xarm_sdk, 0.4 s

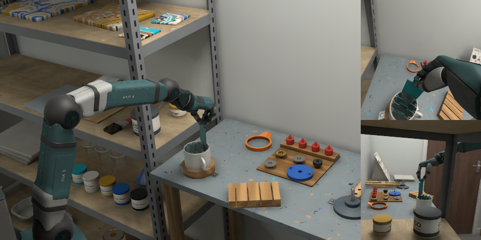R 642 168 193, 13 34 -93, 98 -18 7, 0, tips 15 41 124, 24 54 125, 7 53 125. Base. Camera -123 -1326 1074, 37 81 -46, 88 -46 -10
arm.set_servo_cartesian([642.0, 167.8, 193.5, 175.5, -20.7, 81.5])
arm.set_gripper_position(0)
arm.move_thumb(15.3, 40.8, 124.2)
arm.move_index(23.6, 53.8, 125.3)
arm.move_middle(6.8, 53.2, 125.4)
base.move(0.0, 0.0, 0.0)

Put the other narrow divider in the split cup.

arm.set_servo_cartesian([642.8, 169.3, 190.5, 175.1, -19.8, 82.6])
arm.move_thumb(17.1, 53.0, 119.8)
arm.move_index(22.1, 48.5, 123.2)
arm.move_middle(6.1, 47.2, 122.7)
